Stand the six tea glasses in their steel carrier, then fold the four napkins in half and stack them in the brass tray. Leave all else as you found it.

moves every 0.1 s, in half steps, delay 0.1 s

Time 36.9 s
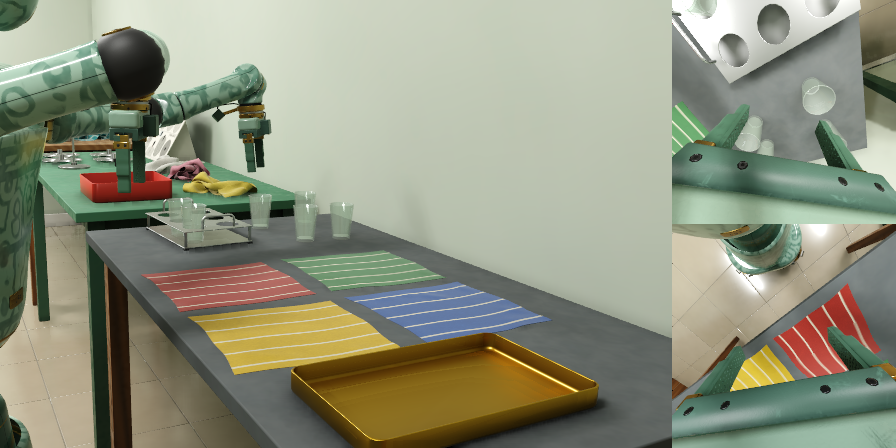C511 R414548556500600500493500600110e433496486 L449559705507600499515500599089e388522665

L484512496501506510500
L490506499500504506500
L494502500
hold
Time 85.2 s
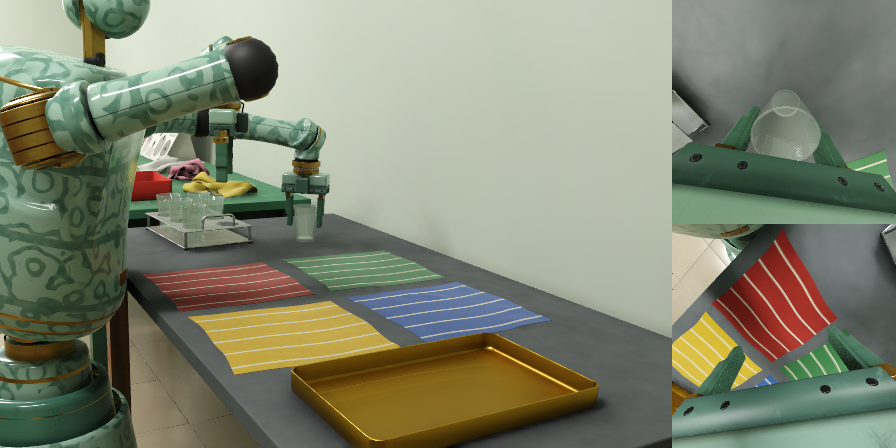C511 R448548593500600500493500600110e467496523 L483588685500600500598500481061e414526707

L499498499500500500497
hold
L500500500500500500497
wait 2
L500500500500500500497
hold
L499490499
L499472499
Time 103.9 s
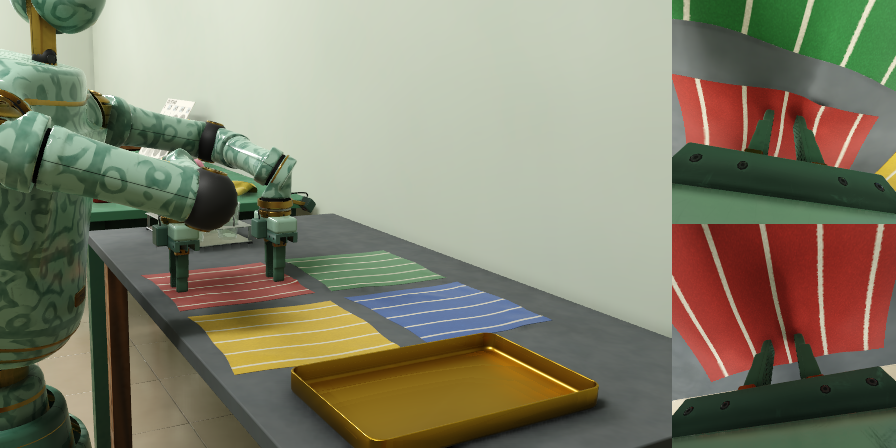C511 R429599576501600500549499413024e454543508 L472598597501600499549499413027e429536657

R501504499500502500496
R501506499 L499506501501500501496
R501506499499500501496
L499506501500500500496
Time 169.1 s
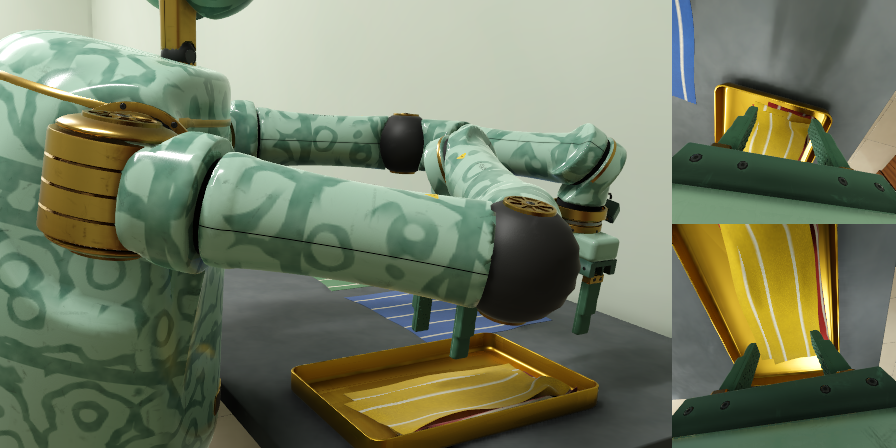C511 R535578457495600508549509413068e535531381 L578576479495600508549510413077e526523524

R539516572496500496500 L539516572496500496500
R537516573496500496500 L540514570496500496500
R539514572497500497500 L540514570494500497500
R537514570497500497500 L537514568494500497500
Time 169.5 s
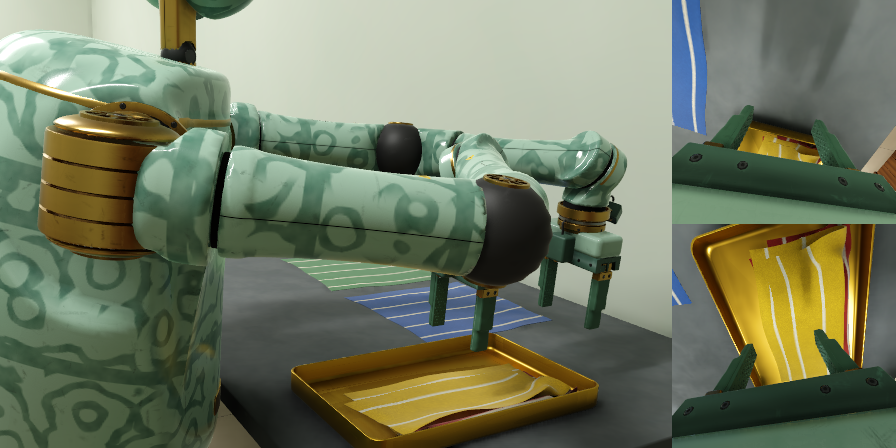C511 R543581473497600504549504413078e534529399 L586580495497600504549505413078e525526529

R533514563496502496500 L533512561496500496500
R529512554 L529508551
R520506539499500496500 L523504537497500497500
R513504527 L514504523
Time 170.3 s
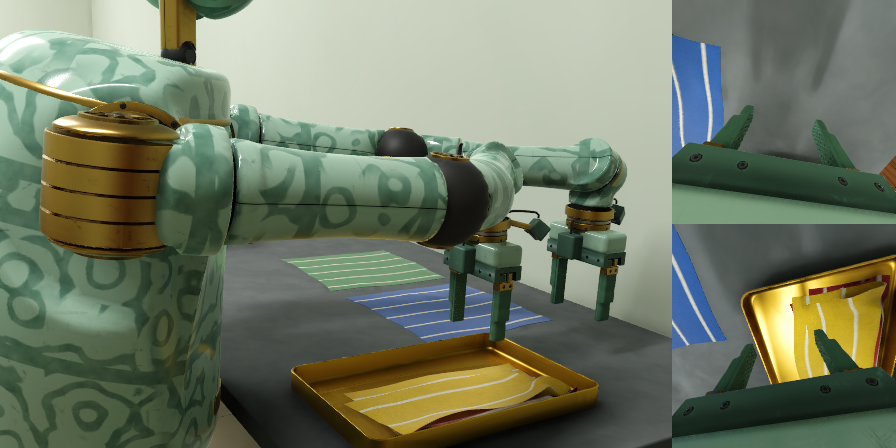C511 R553585490500600500549500413078e527527422 L596584512499600500549500413078e525528527

hold
hold
R500498500
L499498499
hold
L499498499
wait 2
B499502500
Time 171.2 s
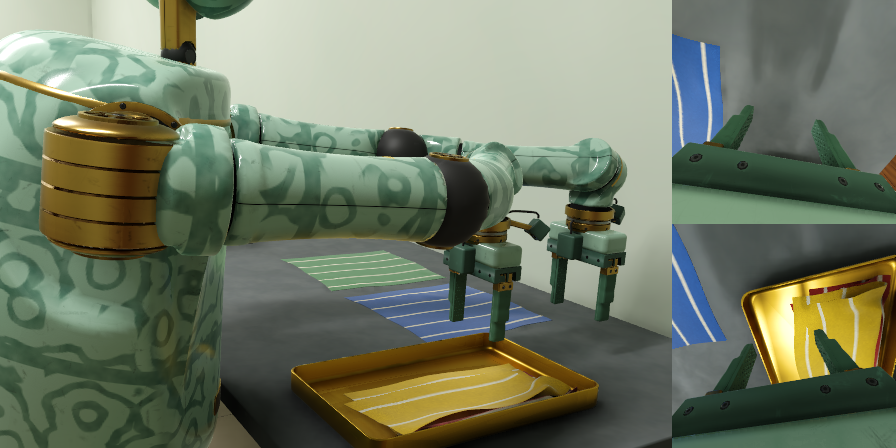C511 R553585490500600500549500413078e527527422 L596584512500600500549500413078e525528527

B498508500
L497498500 B495517500
L497498503 B492526500
B490533500
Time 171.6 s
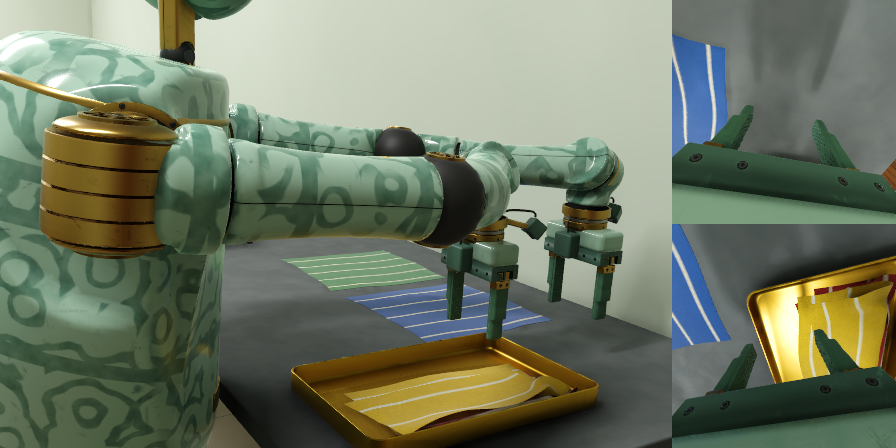C511 R552585493500600500549500413078e526527426 L595584515499600500549500413078e524528531

B489539500
B487544499
B486548499
B485550500
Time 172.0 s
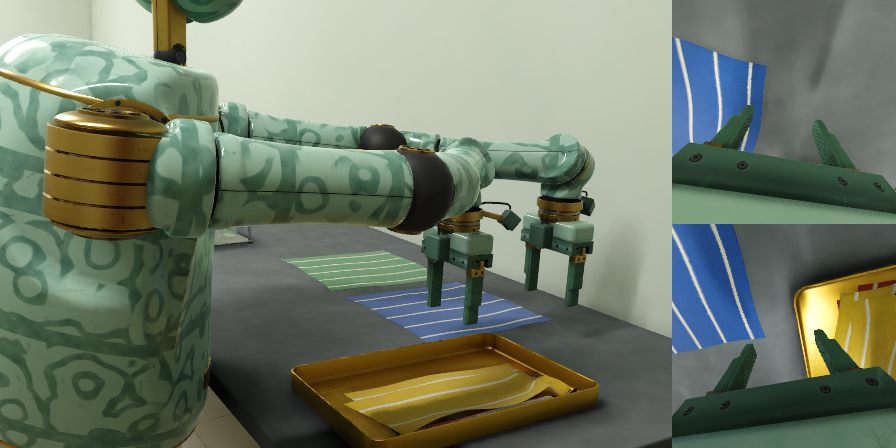C511 R546585509500600500549500413078e520527441 L589584531499600500549500413078e518528547

B485550500
B486548500
B487544500
B488539500
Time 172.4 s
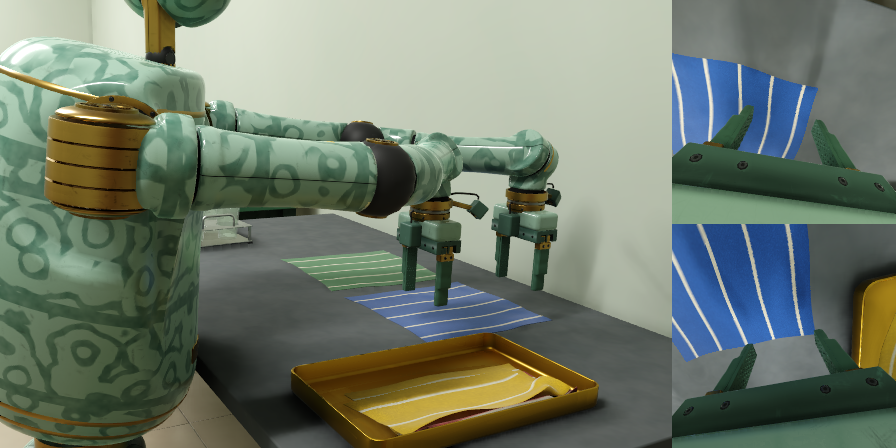C511 R538585530500600500549500413078e512527462 L581584552500600500549500413078e510528567

B490533500
B492526500
B495518500
B498509500
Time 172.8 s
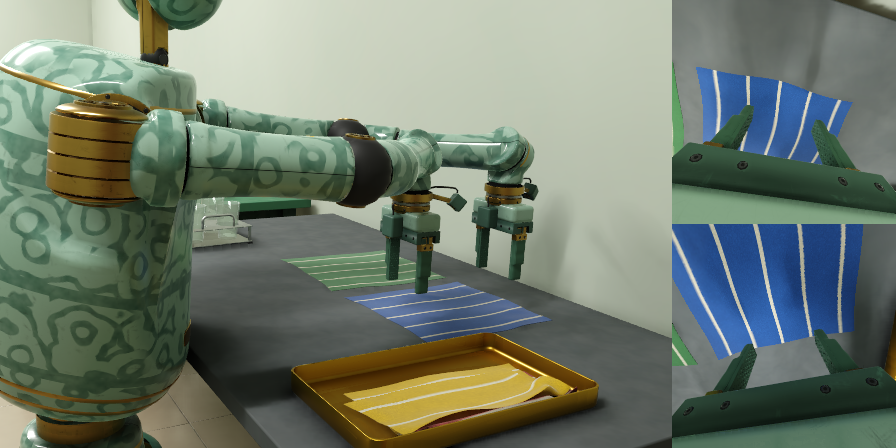C511 R533585544500600500549500413078e507527476 L576584566500600500549500413078e505528582

hold
hold
hold
hold
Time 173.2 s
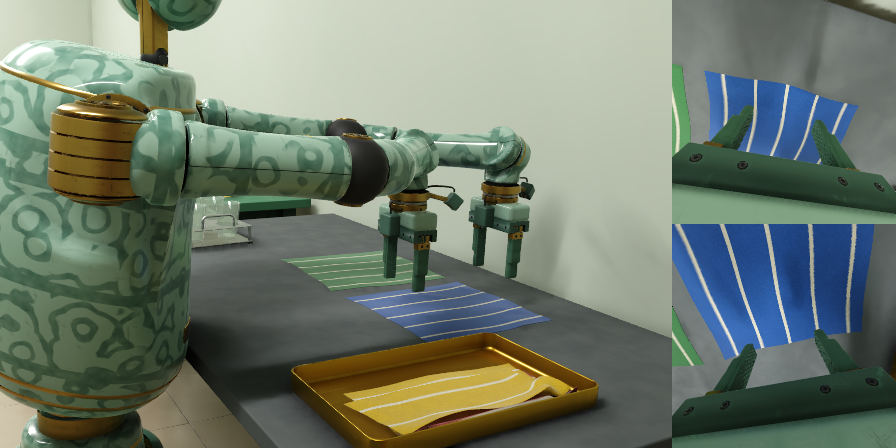C511 R532585546500600500549500413078e506527479 L575584568500600500549500413078e504528584

hold
hold
R499508499 L499508499
R500520500 L499520499
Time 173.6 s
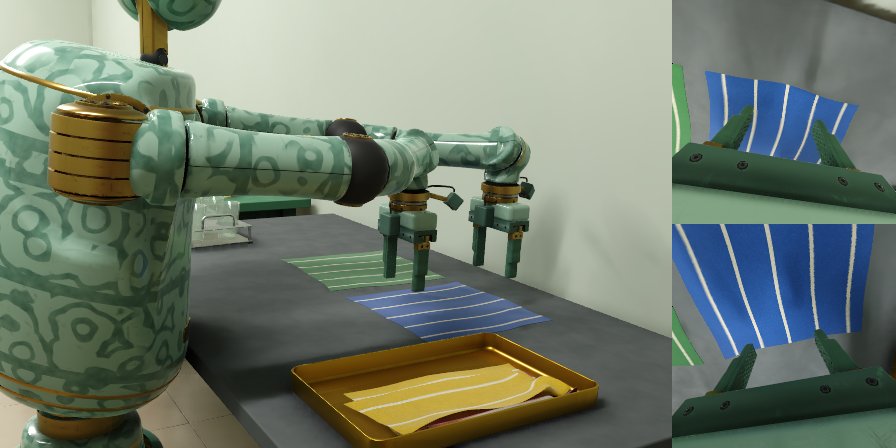C511 R532585546500600500549500413078e506528479 L575584568500600500549500413078e504529584

R501532499 L499534499
R501538499 L497540497499500499500
R501538499 L497538497
R501532499 L497532500
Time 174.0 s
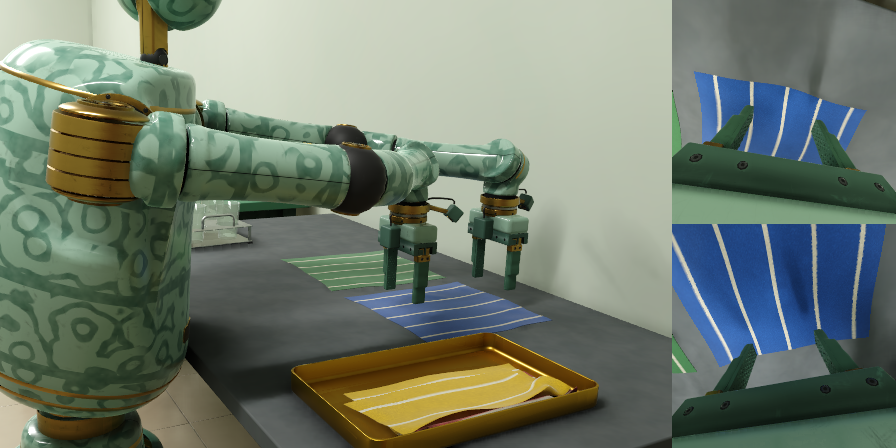C511 R533591546500600500549500413078e505531479 L575590567500600499549500413078e504532583

R500524497 L499524499
R500516497 L499516499
L499508499
hold
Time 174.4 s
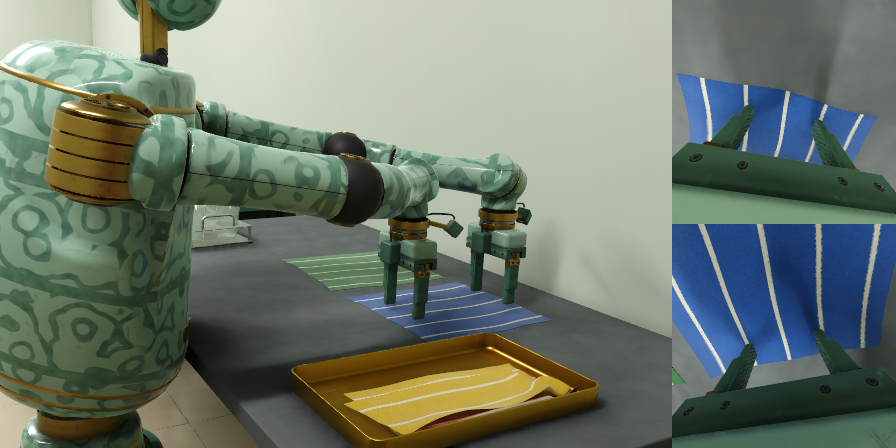C511 R533597545500600500549500413078e505534479 L575596567500600499549499413078e504535582

hold
hold
R499502501 L499500501
R499504501 L499502501
R499506499 L499506499
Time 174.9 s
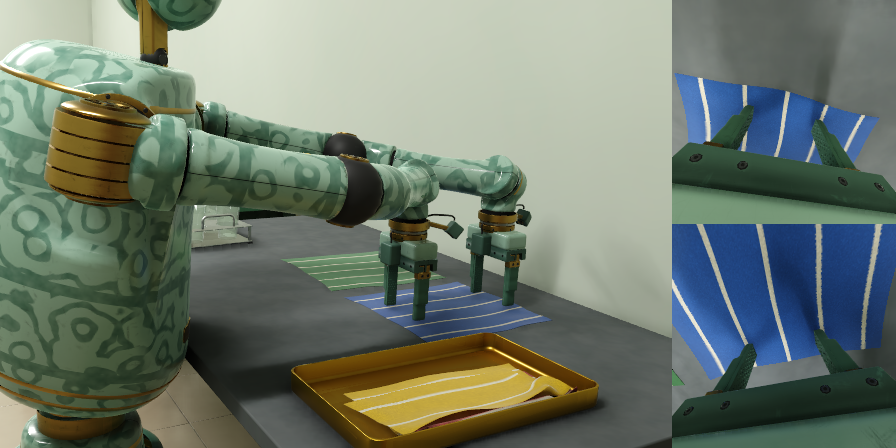C511 R533598546500600500549500413078e504534480 L575597567500600499549499413078e504535582

R499506499 L499508499
R499506499 L499508499
R499506501 L499506501
R499508501 L499508501
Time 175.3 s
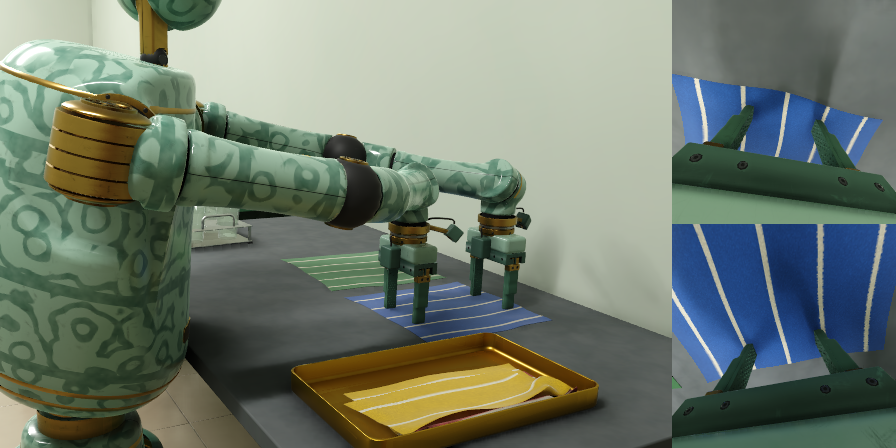C511 R533599545500600500549500413078e504535480 L575598567500600499549499413078e503536582

L499508501500500500500
hold
R499506501
L500510500
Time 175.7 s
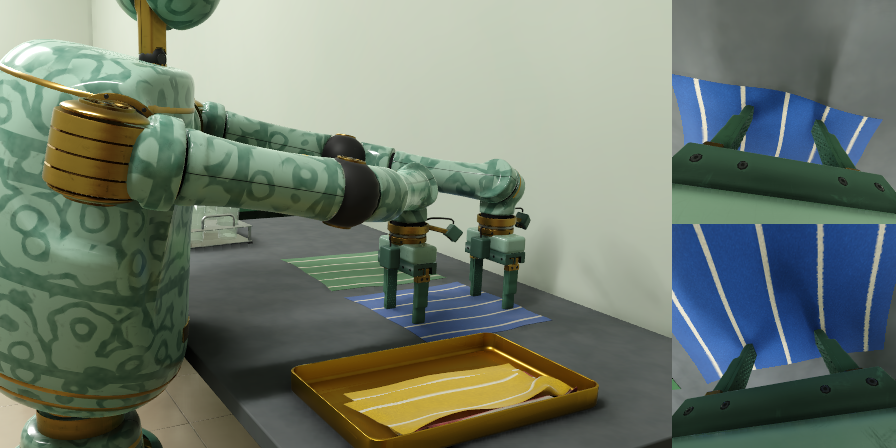C511 R533599545501600499549499413078e504535480 L575598567501600499549499413078e503536582

hold
hold
R499506501501500501496 L499510501500500500496
R499506501500500500500 L499508501
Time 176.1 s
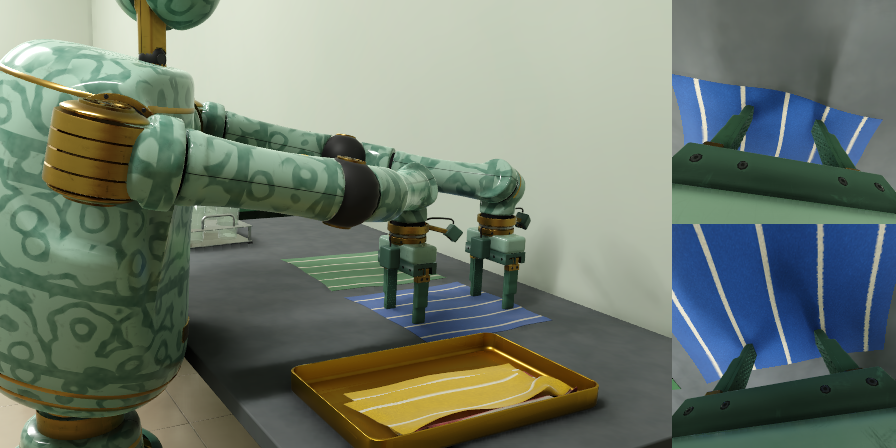C511 R533599545501600499549499413076e504535480 L575598567501600499549498413076e503536582

R499506501499500501496 L499508501500500500496
hold
R499506499500500500496 L500508500500500500496
hold
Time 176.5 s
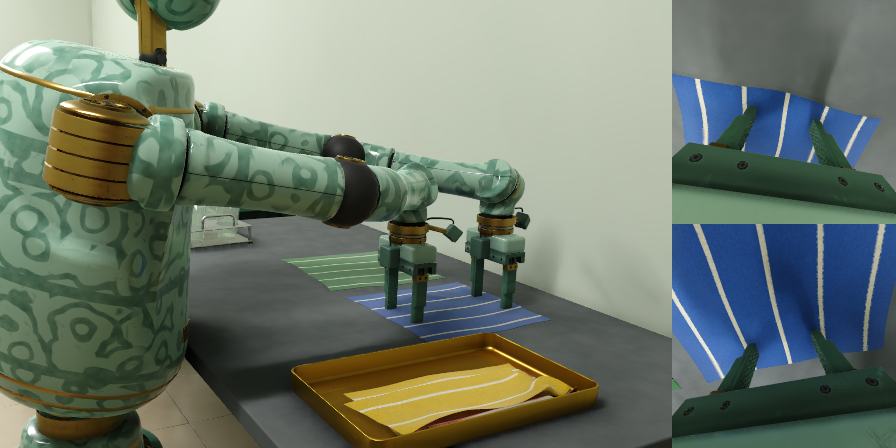C511 R533599546501600499549499413067e504535481 L575598567501600499549498413068e503536583

R500506500500500500496 L500508500499500501496
hold
R500508500499498501496 L500508500500500500496
hold
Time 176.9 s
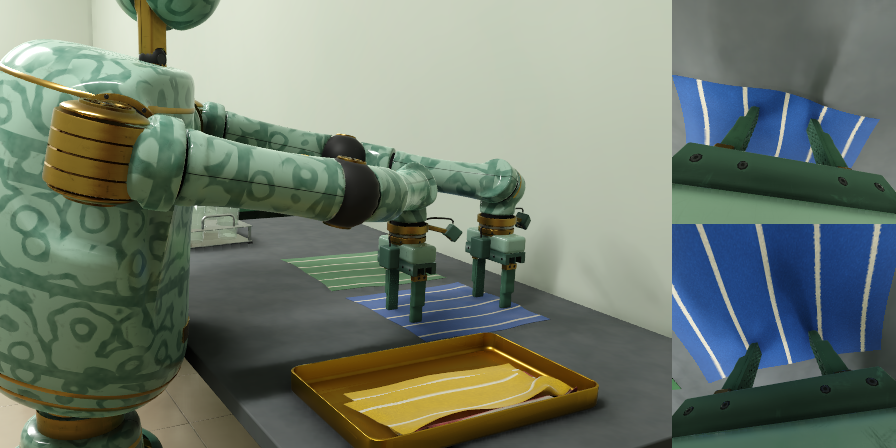C511 R533599546501600499549499413061e504535480 L575598567501600499549498413061e503536582

R499506499500500500496 L499508501500500500496
hold
R499508499500500500496 L499508501500500500496
hold
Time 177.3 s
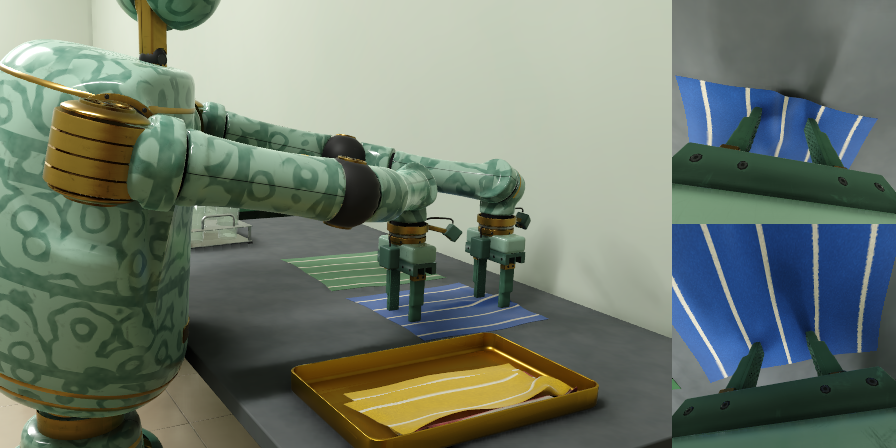C511 R533599546501600499549499413054e504535480 L575598567501600499549498413054e503536582

R500506500499500501496 L500510500500500500496
hold
R500508500500500500496 L500508500499500501496
hold
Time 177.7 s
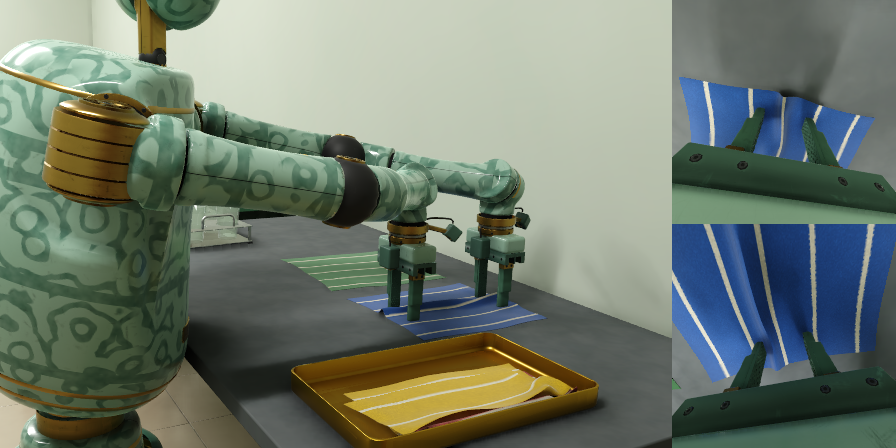C511 R533599546501600499549499413047e504535480 L575598567501600499549498413048e503536582

R500508497499500501496 L499508499500500500496
hold
R500506500500500500496 L500508500500500500496
hold
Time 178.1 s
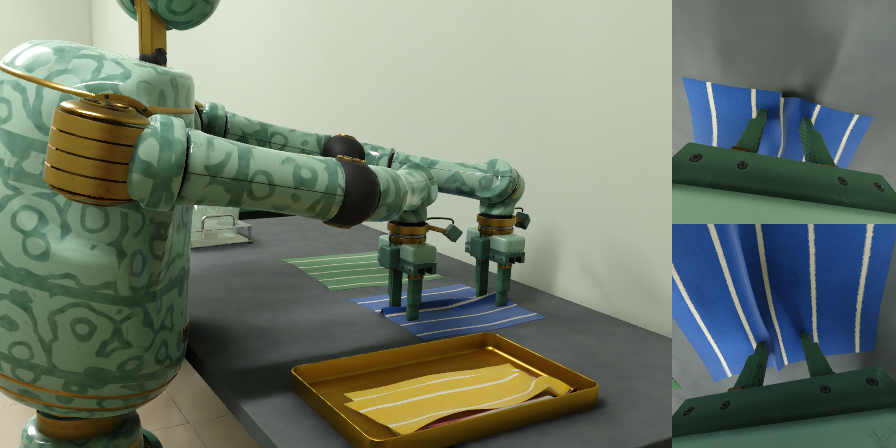C511 R533599546501600499549499413040e504535480 L575598567501600499549498413041e503536582

R500508500500500500496 L500510500500500500496
hold
R500508500499500501496 L499508501499498501496
hold
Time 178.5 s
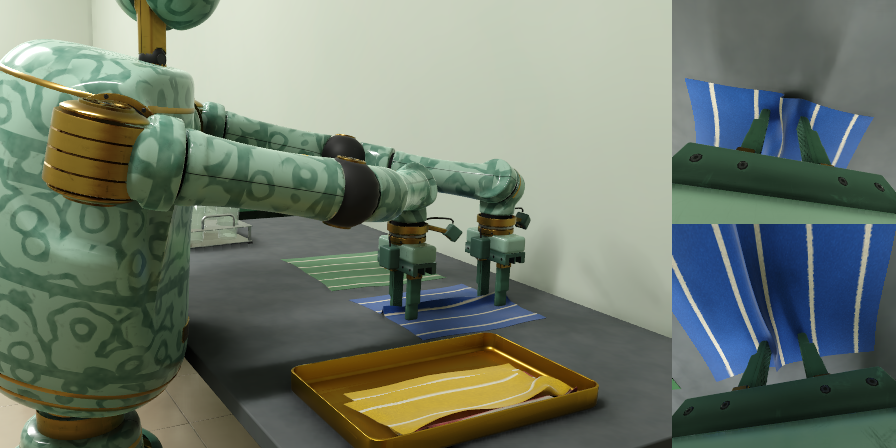C511 R533599546501600499549499413034e504535480 L575598567501600499549498413034e503536582

R499506499500500500496 L499508499500500500496
L499510499
R499508499500500500496 L499510499500500500496
L500508500
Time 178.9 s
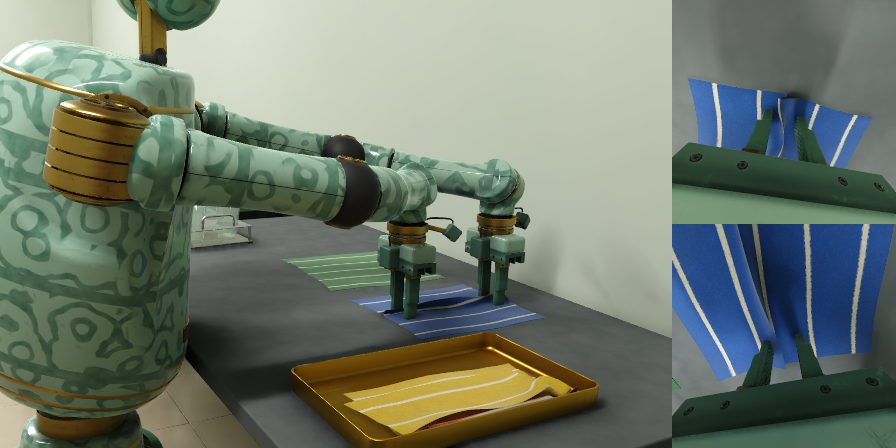C511 R533599546501600499549499413027e504535480 L575598567501600499549498413027e503536583

R500508500499500501496 L500508500499500501496
hold
R500508500500500500496 L500510500500500500496
hold
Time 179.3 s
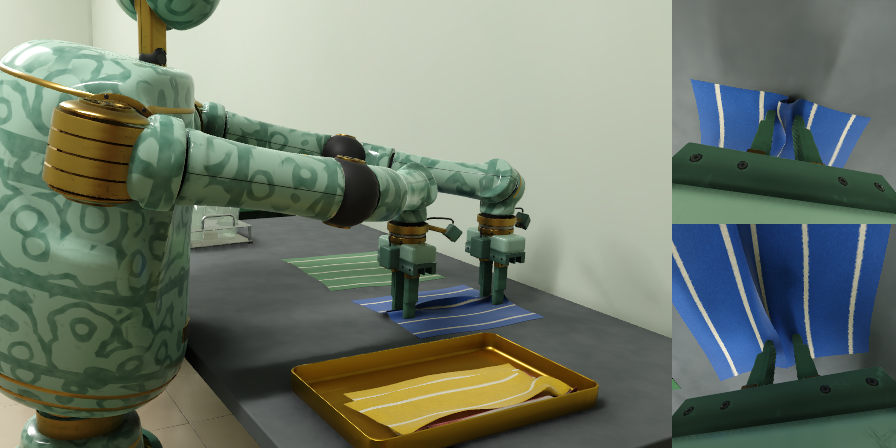C511 R533599546501600499549499413020e504535480 L575598567501600499549498413021e503536582

R500506497499500501496 L499508499500500500496
hold
R500508500500500500496 L497508500499500501496
hold
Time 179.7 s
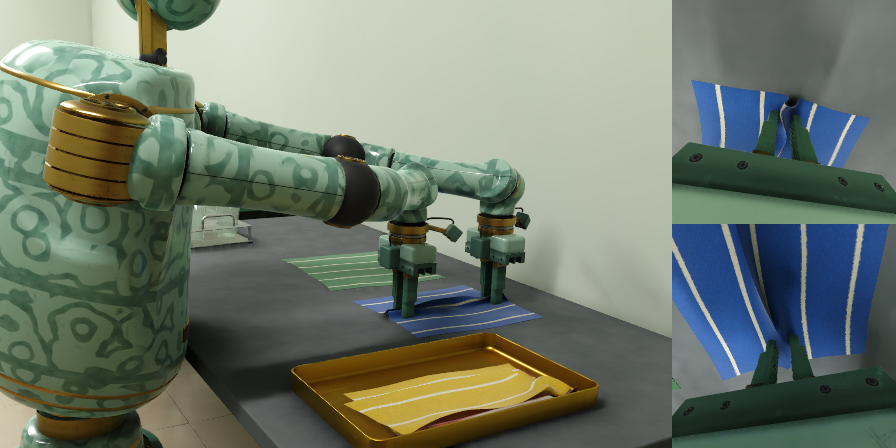C511 R533599546501600499549499413013e504535480 L575598567501600499549498413014e503536582

R500508500500500500496 L500510500500500500496
hold
R499508499499500501497 L500510500500500500497
hold
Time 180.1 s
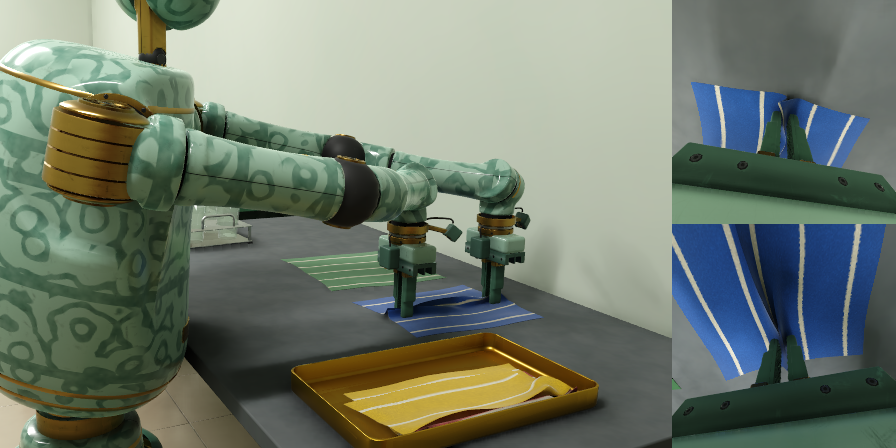C511 R533599546501600499549499413004e504535480 L575598567501600499549498413005e503536582

R499508499500500500497 L499510501499500501497
hold
hold
R500494500 L499494501
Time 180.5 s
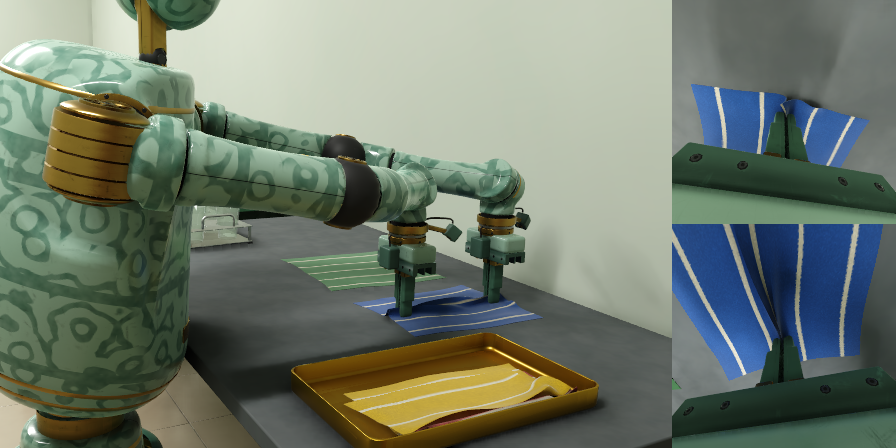C511 R533599546501600500549499413002e504535480 L575598567501600498549498413002e503536582

R500476500 L499478501501498501500
R499452499500498503505 L500454500503498500505
R496436499 L497436497
R493432499 L491430497501500501500
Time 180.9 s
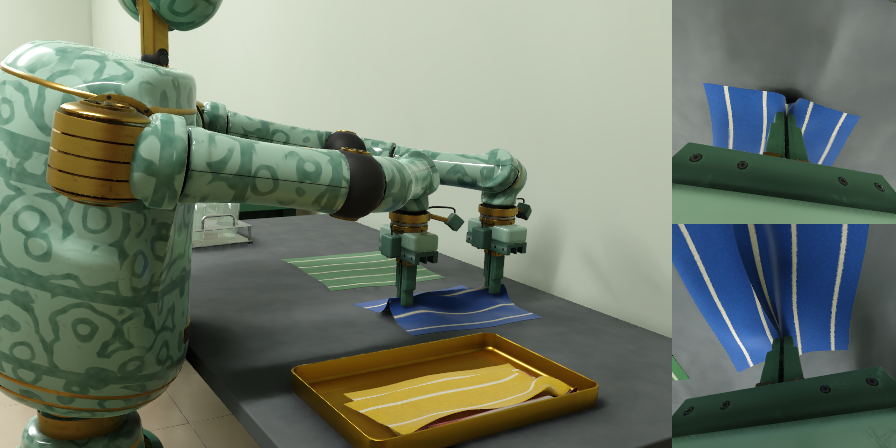C511 R533590545500600500550500413002e506530479 L575590567501600500549499413002e503532585

R490434496 L487432499
R482436493 L482434496501500501500
R473438490 L474436492
R466440489 L466442489
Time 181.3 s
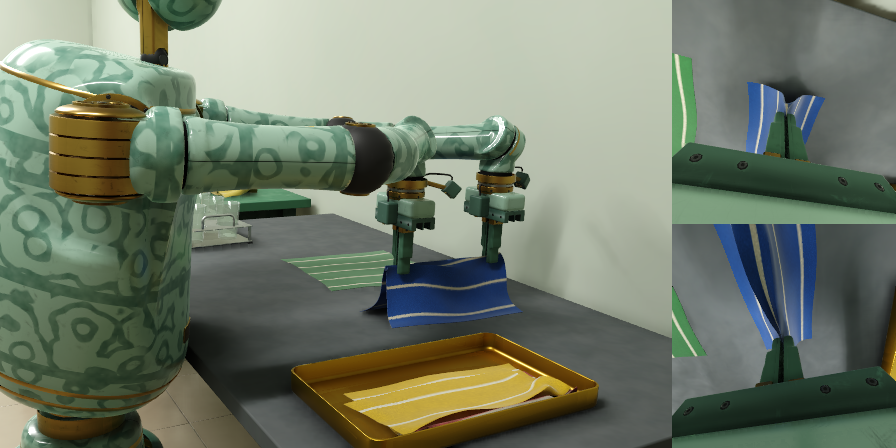C511 R529576544500600500549500413002e508522475 L571575566500600501549500413002e502526590

R462446488 L462446488e488470535
R453452488 L453452488e488470538
R445460488 L446458489e479474544
R441472489 L441472489
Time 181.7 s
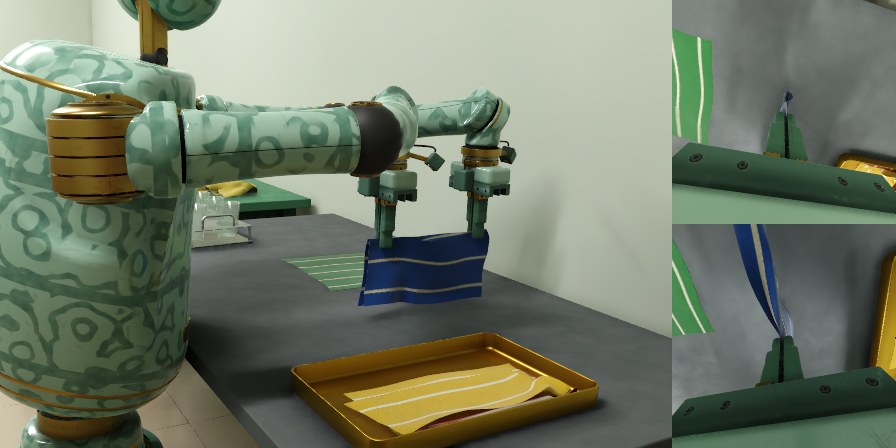C511 R521567542500600500549500413002e510517472 L563566564501600501549500413002e500522597

R436482491 L435482489
R433490491e504508493 L431492491
R432496492 L429498492
R431500493 L429500492
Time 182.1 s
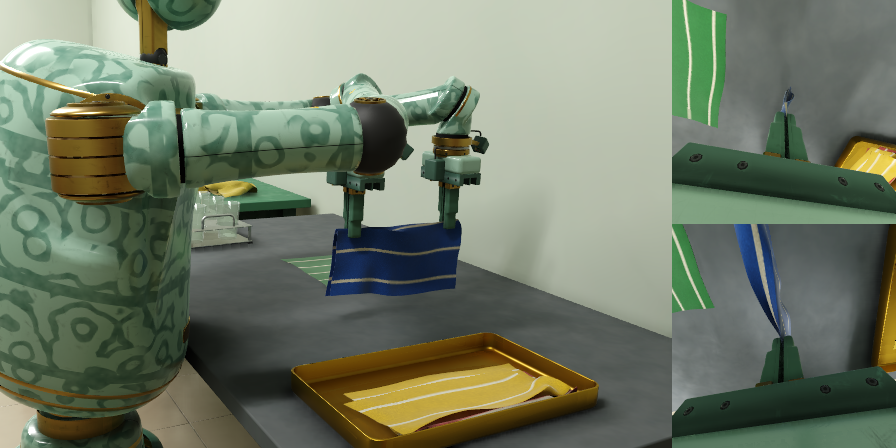C511 R508564540500600500549500413002e511516469 L549562562501600501549500413002e494519607

R431500493 L429500492
R432498492 L429500492
R433498493 L432500492
R439500493 L439500493
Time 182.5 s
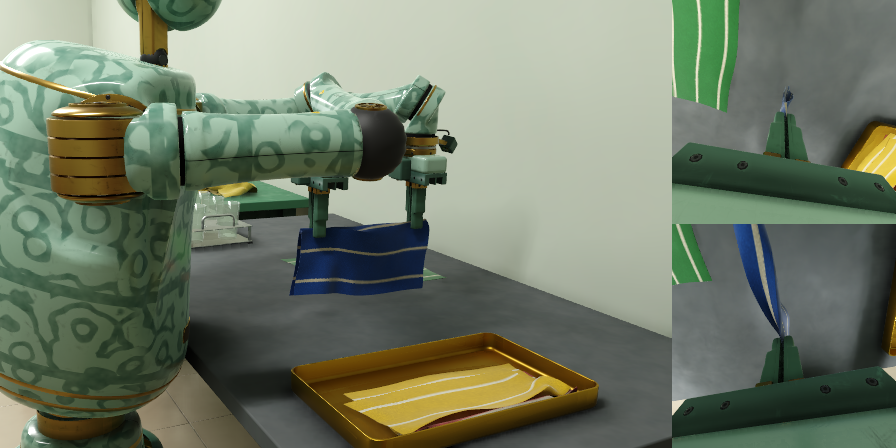C511 R493564539500600500549500413002e511517469 L535562561501600501549500413002e488518615

R449500495 L449502495
R462500496 L460500495
R475500497 L473500496499500501500
R486500497 L486500497
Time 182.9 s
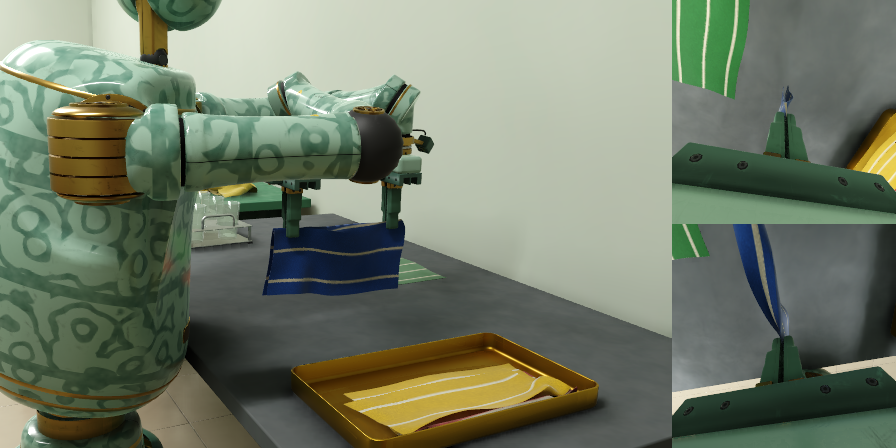C511 R483564538499600500549500413002e510519471 L525562560500600501549501413002e484517619

hold
hold
hold
hold
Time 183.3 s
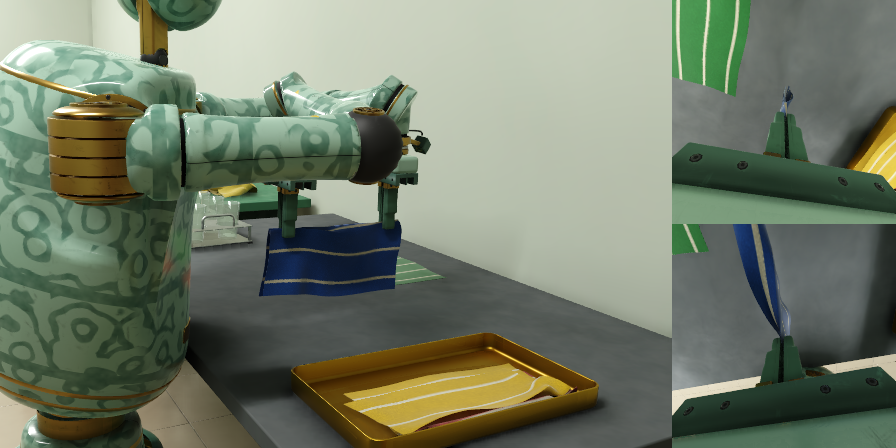C511 R482564537499600500549500413002e510519471 L524563560500600500549500413002e484517619

hold
B500499500
B502493500
B505482500
B509469500
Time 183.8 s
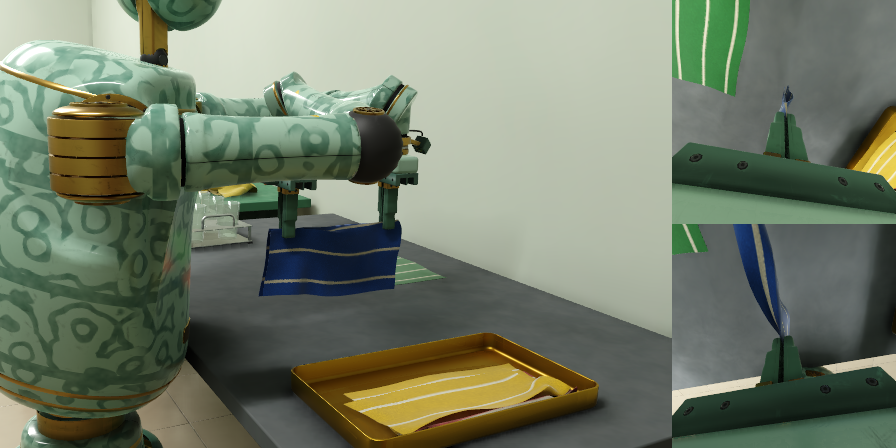C511 R482564537499600499549500413002e510519470 L524563559500600500549500413002e484517618

B513458500
B516449500
B517443500
B518440500
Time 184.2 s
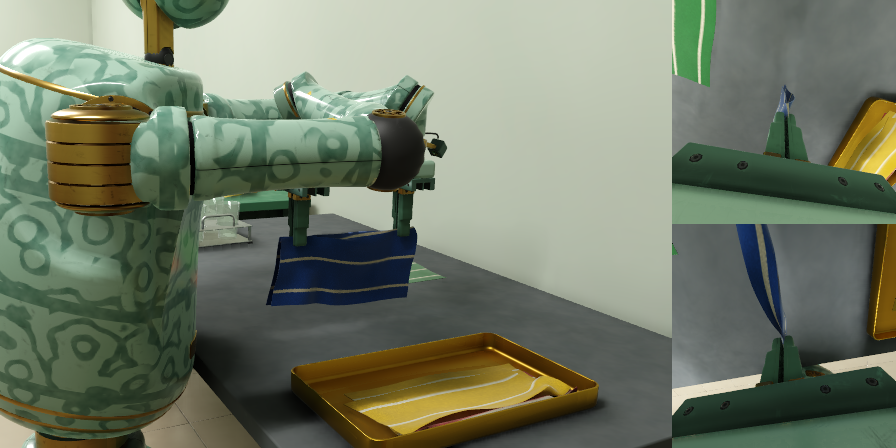C511 R489564520499600499549500413002e516519454 L530563542500600500549500413002e490517602

R499498499 B518440500
B517442500
B515448500
B513457500
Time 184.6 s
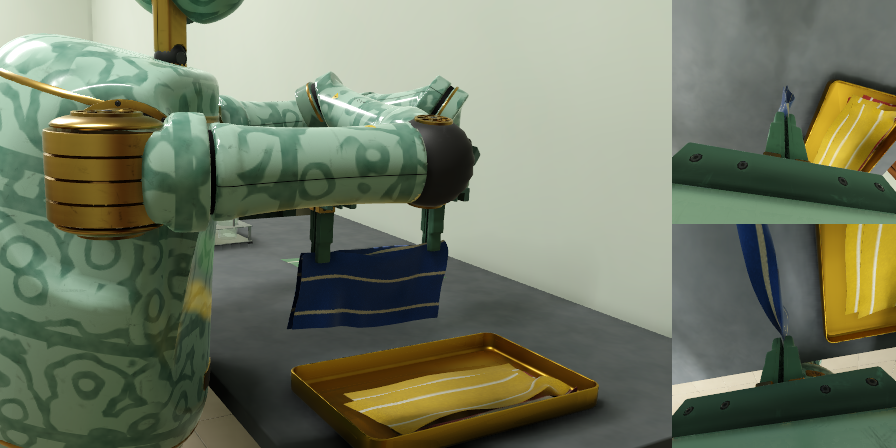C511 R498564495499600500549500413002e525519429 L540563517500600501549501413002e499517577

B510469500
B506481500
hold
R497500503499500499500
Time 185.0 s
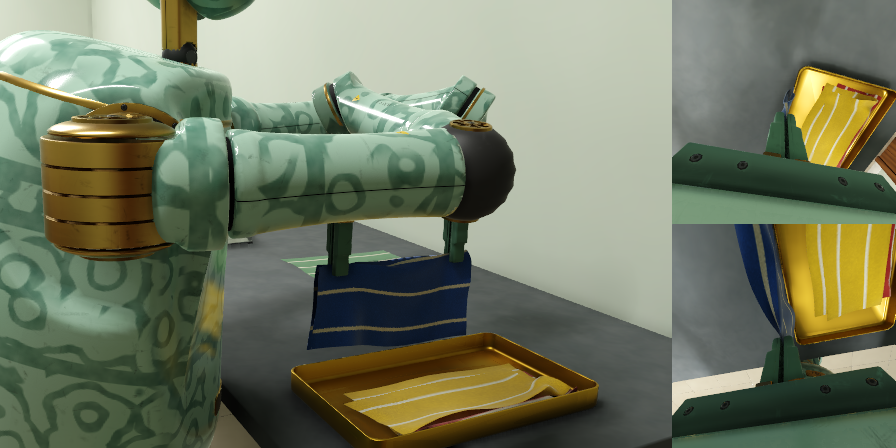C511 R503564481499600500549501413002e531519415 L545563503500600501549501413002e505517563

hold
hold
hold
hold
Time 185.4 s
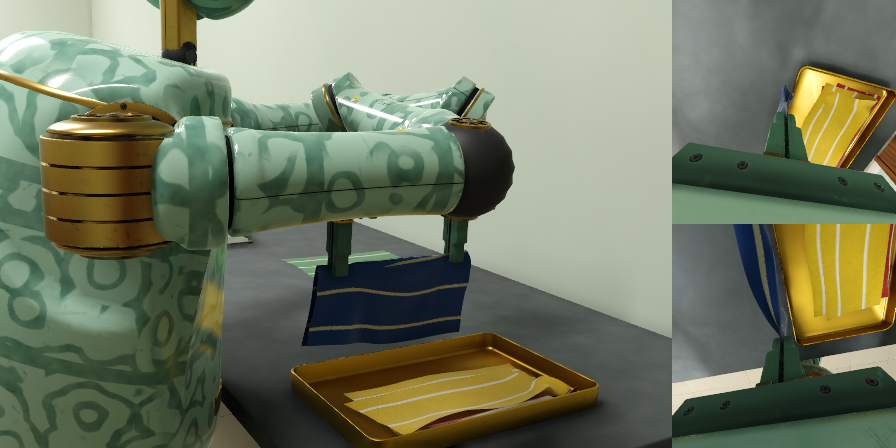C511 R503564481499600499549500413002e531519415 L545563503500600500549500413002e505517563

hold
hold
hold
hold
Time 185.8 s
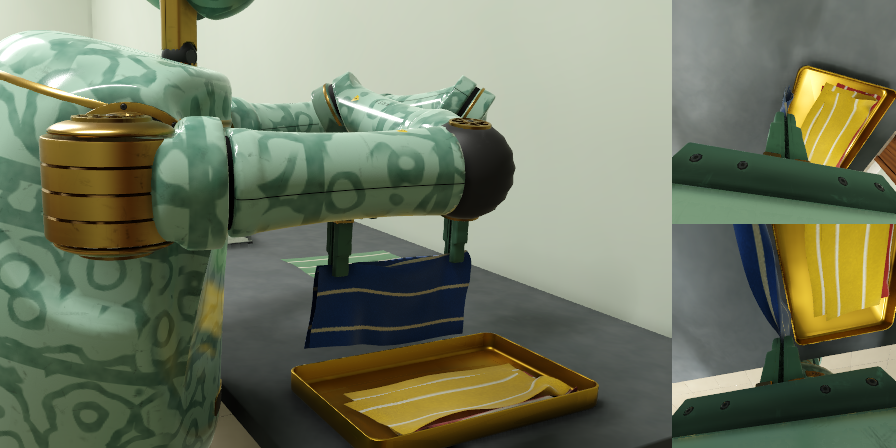C511 R503564481499600499549500413002e531519415 L545563503500600500549500413002e505517563

hold
hold
hold
hold
